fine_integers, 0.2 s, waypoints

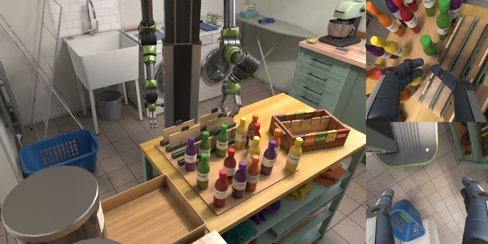R 99 -225 696, 9 0 -100, 100 -1 9, 126, tips 0 -75 146, 12 74 147, -12 74 147. L 639 99 1061, 51 -16 -85, -67 -70 -27, 14, tips 0 16 146, 12 -15 146, -12 -15 146. Base. Camera 1658 -284 1731, -82 14 -56, 16 99 1
9914,-22463,69593,21835,21622,963,12610,0,-7486,14559,1152,7369,14671,-1151,7369,14671,63900,9905,106085,-27103,11954,-8459,1370,0,1619,14566,1152,-1460,14623,-1151,-1464,14635,0,0,0

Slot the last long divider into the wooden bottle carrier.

9913,-22454,69595,21830,21618,952,12610,0,-7483,14560,1151,7360,14675,-1152,7360,14675,64214,6434,102949,-26073,14767,-9324,1355,0,1600,14519,1151,-1394,14616,-1152,-1398,14629,-2,1,1
